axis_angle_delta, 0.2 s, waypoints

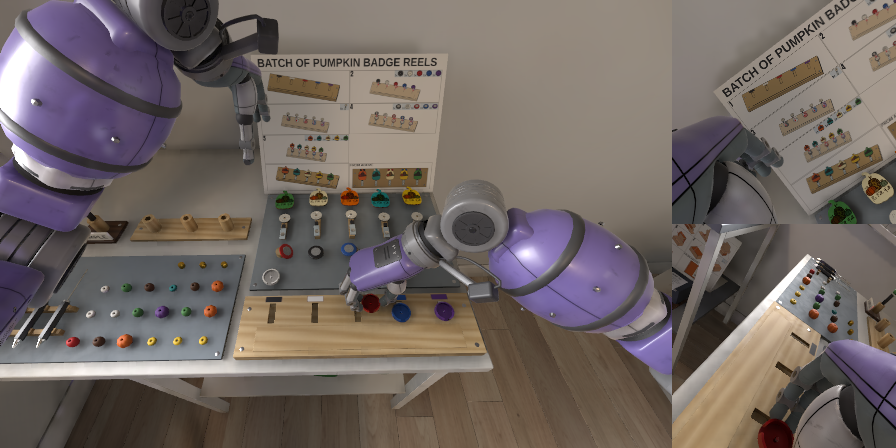R 376 -59 40, 0 -1 -100, -1 100 -1, 26, tips 15 26 124, 24 67 125, 7 66 126, -10 41 61. L 563 126 236, -1 0 -100, -100 0 1, 96, tips 15 12 123, 21 -106 124, 4 -106 125, -13 -107 122. Base. Head 0 50. Camera 177 0 476, 64 0 -77, 0 -100 0

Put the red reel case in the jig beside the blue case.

right position: -1.1 2.0 -0.4; rotation: 0.96 0.10 0.26 0.3; gripper: 1.1; thumb: 0.0 0.6 -0.1; index: 0.0 -0.2 0.0; middle: 0.0 -0.4 -0.1; ring: 0.0 0.0 0.0
left position: 0.0 0.0 0.0
base: 0.0 0.0 0.0
head: 0.1 0.0
